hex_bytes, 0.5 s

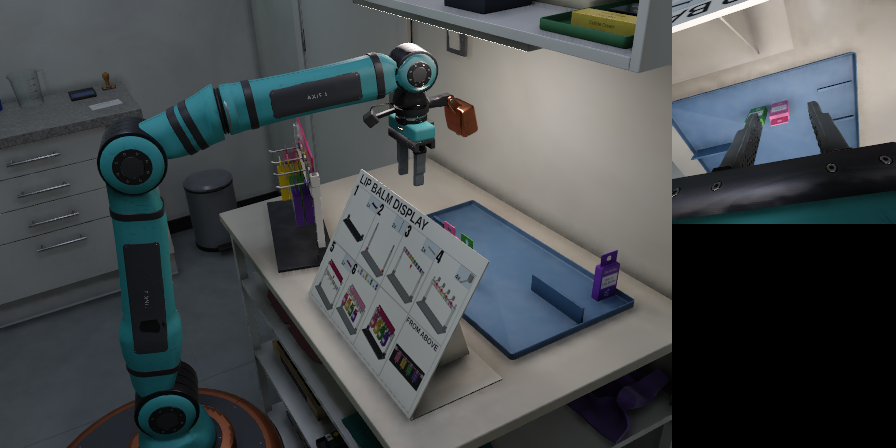R 112 567 1203, -3 100 0, -41 -1 91, 53. Base. Camera 809, -4 49 87, 100 8 0

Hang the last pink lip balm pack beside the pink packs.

5CA6EFBCE81D7AD7A78B6800800800
